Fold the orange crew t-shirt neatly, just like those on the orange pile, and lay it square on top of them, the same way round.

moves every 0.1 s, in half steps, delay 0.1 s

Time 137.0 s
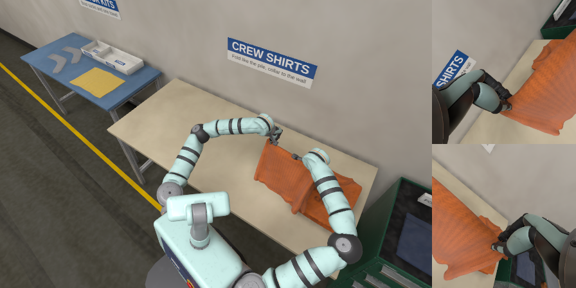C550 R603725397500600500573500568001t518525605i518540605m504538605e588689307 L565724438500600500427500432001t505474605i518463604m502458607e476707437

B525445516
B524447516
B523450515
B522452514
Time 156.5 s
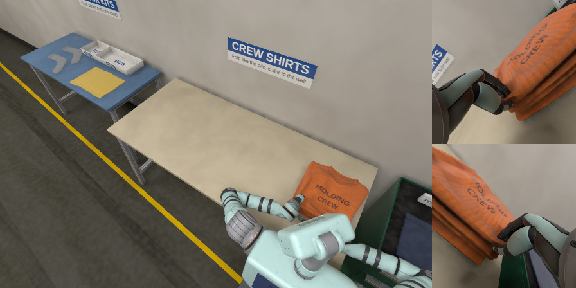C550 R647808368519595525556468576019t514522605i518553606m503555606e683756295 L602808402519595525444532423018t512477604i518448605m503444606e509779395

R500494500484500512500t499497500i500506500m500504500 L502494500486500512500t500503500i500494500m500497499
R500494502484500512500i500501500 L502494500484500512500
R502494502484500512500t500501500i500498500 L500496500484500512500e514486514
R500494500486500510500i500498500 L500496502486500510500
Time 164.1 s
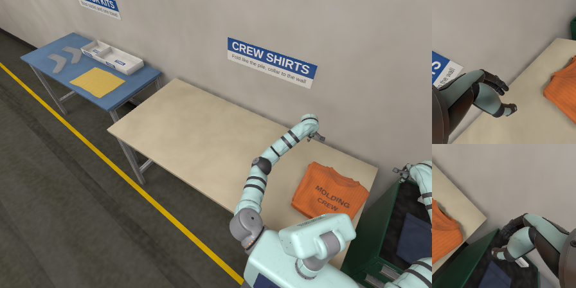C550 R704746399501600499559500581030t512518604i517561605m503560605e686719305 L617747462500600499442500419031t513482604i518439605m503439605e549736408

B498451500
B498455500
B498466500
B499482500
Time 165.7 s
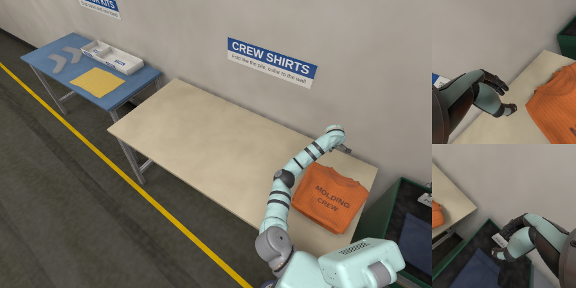C550 R726746382500600500559500581030t512518604i517561605m503560605e706719290 L639746445500600500441500419031t513482604i518439605m503439605e568736393

R500528498e504544511 L500528498e509536505
R500542500e508556511 L500542500e507548509
R500548502e509558509 L500548502e504552511
R498542500498500502500e509552509 L498542500498500500500e504548511
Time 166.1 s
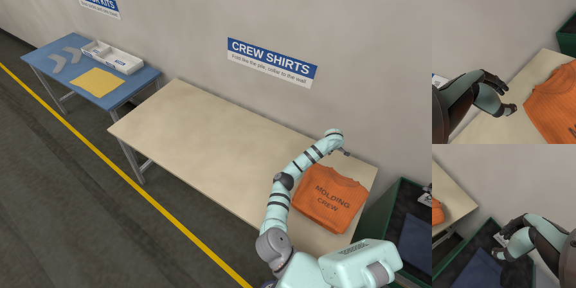C550 R726753382500600500559500581030t512518604i517561605m503560605e707727291 L639753444499600500441500419031t513482604i518439605m503439605e568743394

R498534498e509548509 L496534497e506544511
R497532495e511546508 L499532496e506544511
R497532495e511546506 L499532496e506544513
R498534498e511546508 L498534498e504544513
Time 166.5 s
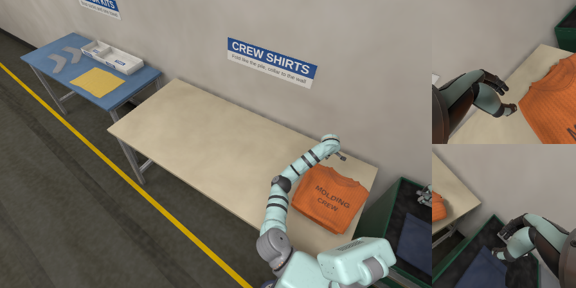C550 R726763382499600499559501581030t512518604i517561605m503560605e710739291 L639763445499600499441499419031t513482604i518439605m503439605e568755396

R500534500e511544508 L498534498500500502500e504542513
R498534500e511546508 L498532498e504544515
R498536498e513550508 L498536498e504548517
R499536496e515552508 L498538498e502550516
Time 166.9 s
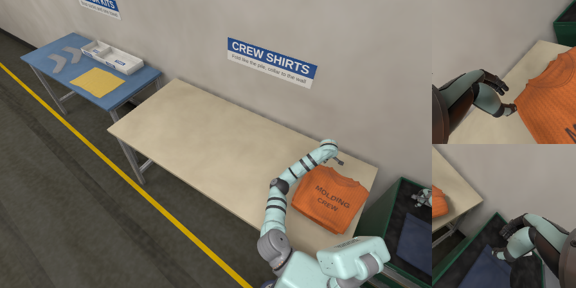C550 R726772382499600499559501581030t512518604i517561605m503560605e713749292 L639771445499600499442498419031t513482604i518439605m503439605e568765400

R498534498e513550508 L496534497e499546518
R496534497e515548508 L497532495e497544518
R497530495e515546506 L497530495500500498500e497540520
R497522495502500498500e515540508 L497522495e497532522
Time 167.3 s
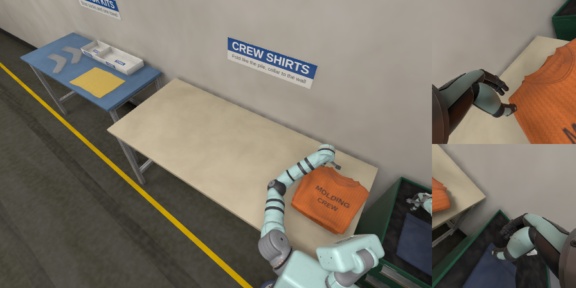C550 R726781382499600499559501581030t512518604i517561605m503560605e717759292 L639780445499600499441498419031t513482604i518439605m503439605e567776404

R497508495e511528508 L497508495e497516520
R497496495 L497496495502500500500e496500512
L497492495
hold
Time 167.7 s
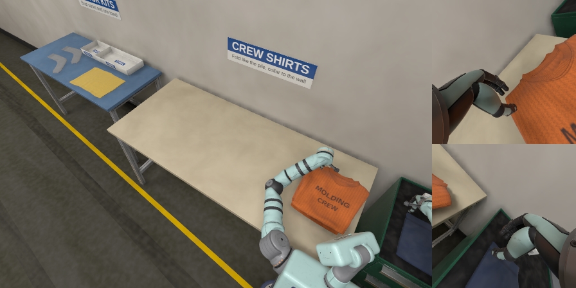C550 R726784382500600500559500581030t512518604i517561605m503560605e720765293 L639784445499600500442500419031t513482604i518439605m503439605e565780408

hold
hold
R498504500502494500500t500496500i500504500m500505500 L507502493500506502500t500504500i500497500m500497500
R496506497504488499500t500490500i500510500m500510500 L516500486500512502500t500509500i500491500m500491500
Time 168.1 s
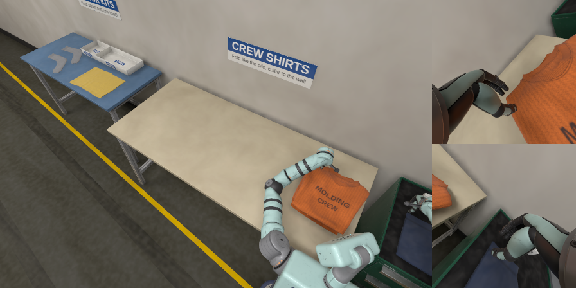C550 R726783381500600500559500581030t512518604i517561605m503560605e720765293 L639783444499600500442500419031t513482604i518439605m503439605e565779408

R495508495505484497500 L521498481502516502500t500514500i500486500m500486500
R495508495507482497500 L526498478501520504500
R495510495506480499500 L528498476501522506500
R495512495509478497500 L533498473501524506500
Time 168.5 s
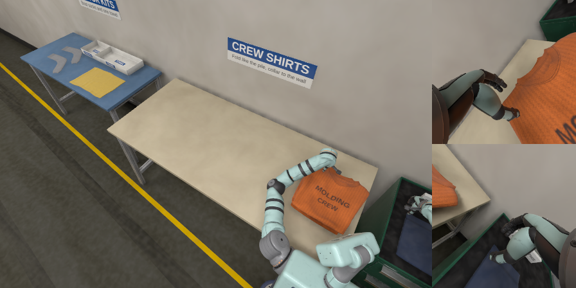C550 R725785381502600504549496587048t512509604i518570605m503570605e721768290 L644783441497600501432499427055t513494604i518426606m503427605e569779407

R495512495509476497500 L535500471503526507500
R493512495509474497500 L539500470503528507500
R493514495509474497500 L541500468503530505500
R493516495509472497500 L541502468505532507500
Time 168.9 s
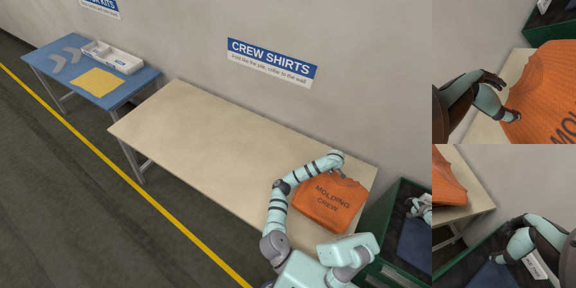C550 R724788381503599510532489594050t512508604i517571605m503570605e722773285 L652784435492600504419496442059t513497604i518425605m503425605e575778406

R492516497510472498500 L544500466505534507500
R492516497510472498500 L546502467505534507500
R491516495511470496500 L546502467505534507500
R491516495511470496500 L546502467505534505500
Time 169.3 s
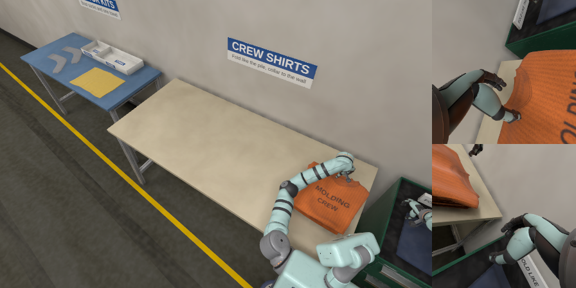C550 R723792381502598518511482598050t512508604i517571605m503570605e723779281 L662785428488599510407493464059t513497604i518425605m503425605e584777403

R493516495509470495500 L546504467507534505500
R490516497509470497500 L545508468507534505500
R490516497510470498500 L543512468507534505500
R492514497511472496500 L541514470507532505500
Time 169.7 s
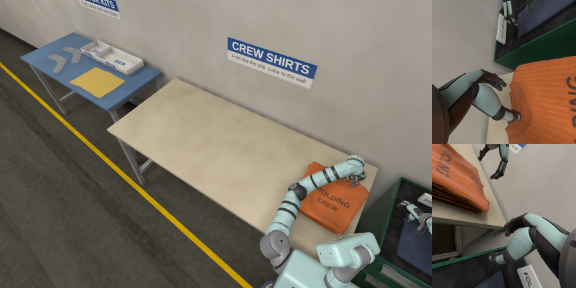C550 R721796380500597526487474596050t512508604i517571605m503570605e723785278 L673786421487597518401489490059t513497604i518425605m503425605e593776398

R492512497509474495500 L540514474508530503500
R492512497507474497500 L536514475508528503500
R492512497507476497500 L532516477508526503500
R494512497509478497500 L532516479508524503500
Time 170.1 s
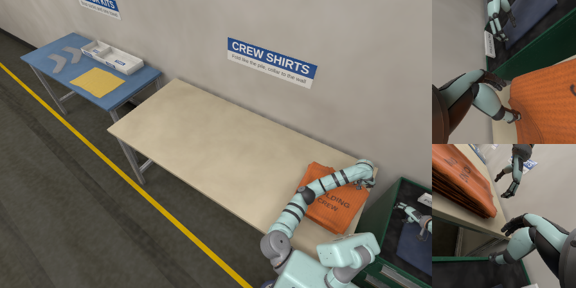C550 R720800380497594533466468589050t512508604i517571605m503570605e722790277 L683790415489596527402485513059t513497604i518425605m503425605e601775393

R494510497507480497500 L527514480508522503500
R494508497507482497500 L523512483506520503500
R492506499506482499500 L518508487504516501500
R494506499504486499500 L514506488504512501500
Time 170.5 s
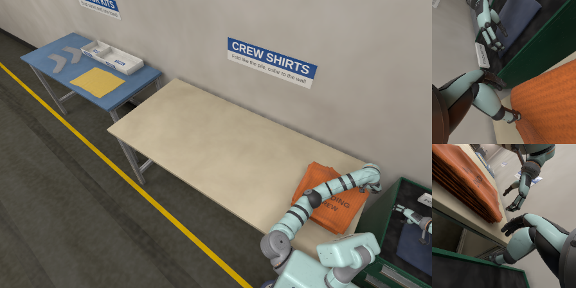C550 R719803379493593537452464580050t512508604i517571605m503570605e720794278 L690794412491594533406481529059t513497604i518425605m503425605e607773388

R494502499502492498500 L507504491502508500500
hold
L494496499
hold
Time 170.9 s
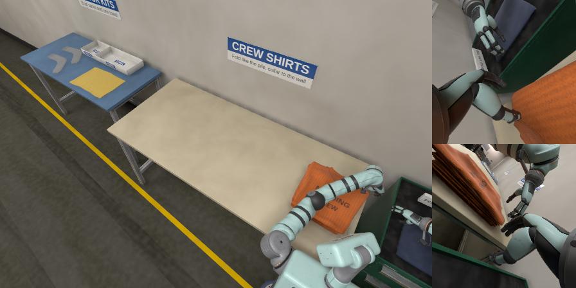C550 R719804379491592539446463576050t512508604i517571605m503570605e720795279 L693795410493593536408480534059t513497604i518425605m503425605e609773386

hold
hold
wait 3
L496502497504500501500t500498500
L500510498506500503500t500490500i500506500m500503500
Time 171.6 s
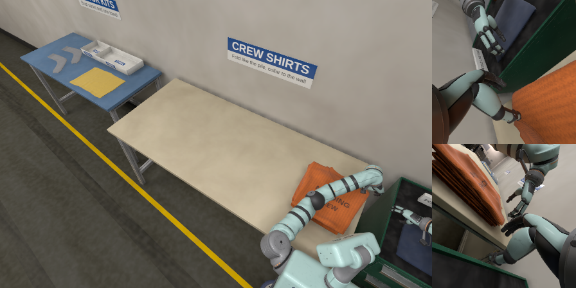C550 R719804379491592539446463576050t512508604i517571605m503570605e720795279 L693795410493593536408480534059t513497604i518425605m503425605e609773386

L506516501505502505500t500497500i500502500m500502500
L508520501507502505500t500493500i500504500m500503500
L506524499509502505500t500502500i500501500
L504526499507502505500
